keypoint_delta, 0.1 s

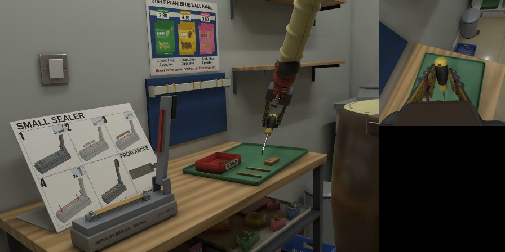R 319 241 1411, -8 80 60, 91 30 -29, 33. Camera 380, -1 17 99, 100 5 0

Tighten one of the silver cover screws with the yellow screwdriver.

R498497487499484515494480527
